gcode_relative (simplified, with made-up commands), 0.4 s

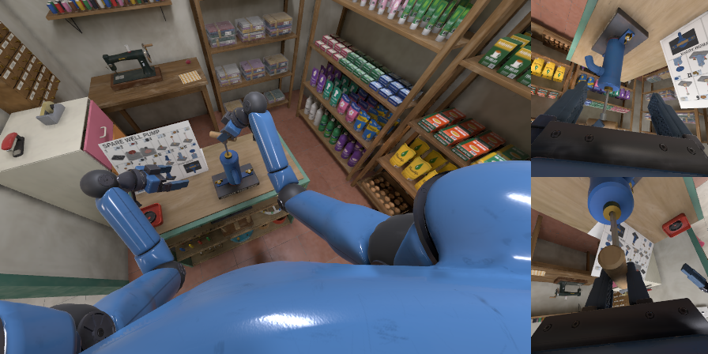R 645 25 383, 31 57 -76, -88 47 -2, 25. L 523 224 338, 43 -56 -71, 79 61 0, 94. Base. Camera 98 -16 901, 51 -13 -85, -24 -97 0

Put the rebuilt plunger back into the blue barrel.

T1 G91 G1 X0.2 Y0.3 Z-27.6 A0.0 B0.0 C16.1 S14.6
